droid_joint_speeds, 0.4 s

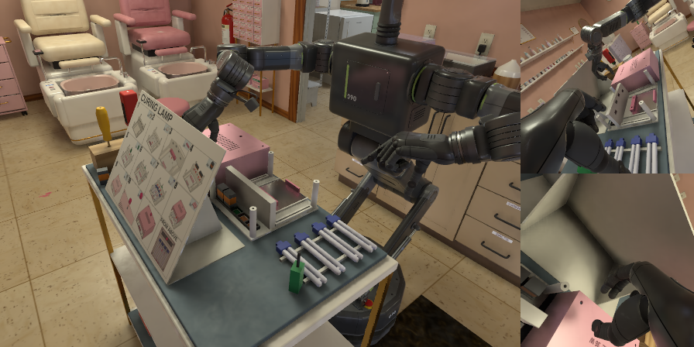R joints 96 24 -82 86 55 -93 53, 593 -124 148, -8 -27 -96, 100 -2 -8, 40, tips 15 19 124, 24 74 125, 6 75 125, -10 40 66, -22 39 59. L joints 97 92 -84 113 142 -56 -58, 389 296 204, 17 -39 -91, -36 83 -42, 65, tips 15 9 124, 15 -99 126, 6 -43 74, -10 -40 66, -22 -39 60. Torso joints 240. Base. Camera 979 609 577, -53 -66 -53, -79 62 2

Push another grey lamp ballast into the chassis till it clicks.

[-0.18, 0.84, 0.05, 0.63, -0.43, 0.60, 0.15, 0.58, 0.000, 0.000, 0.000, 0.000, 0.000, 0.000, 0.000, 0.000, 0.000, 0.000, 0.000, 0.000, 0.000, 0.000, 0.000, 0.00, 0.00, 0.00, -0.01, 0.01, 0.00, -0.01, 0.33, 0.000, 0.000, 0.000, 0.000, 0.000, 0.000, 0.000, 0.000, 0.000, 0.000, 0.000, 0.000, 0.000, 0.000, 0.000, 0.000, 0.000, 0.000, 0.000]
